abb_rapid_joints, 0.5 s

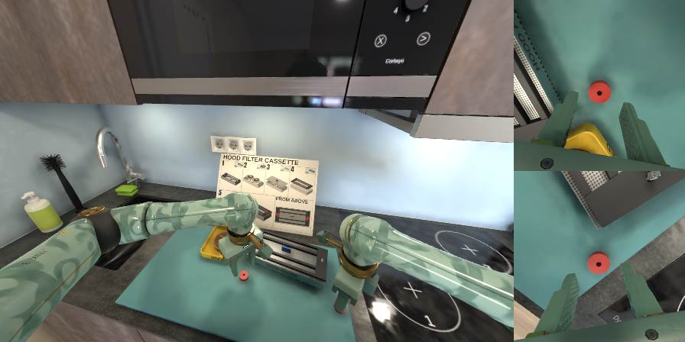R joints 73 34 -77 108 113 -120 -130, 428 -130 66, 0 -1 -100, 89 -46 1, 46. L joints 78 35 -82 105 112 -111 153, 445 139 66, 0 -1 -100, -74 67 -1, 46. Torso joints 381. Base. Camera 141 22 538, 87 22 -45, 24 -97 0
T_ROB_R: MoveAbsJ [72.7,33.5,-76.6,108.2,113.0,-119.8,-130.2], vmax, fine, tool0;
T_ROB_R: g_MoveTo 46.0;
T_ROB_L: MoveAbsJ [77.6,35.3,-81.8,105.0,111.9,-111.1,152.5], vmax, fine, tool0;
T_ROB_L: g_MoveTo 46.0;
Set_torso [380.7];
Set_base [0.0,0.0,0.0];

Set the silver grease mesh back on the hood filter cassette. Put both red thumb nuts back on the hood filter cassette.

T_ROB_R: MoveAbsJ [68.7,32.9,-76.5,106.8,107.8,-117.6,-132.5], vmax, fine, tool0;
T_ROB_L: MoveAbsJ [73.1,34.7,-80.9,103.6,107.1,-109.6,150.5], vmax, fine, tool0;
Set_base [0.2,-0.2,0.0];
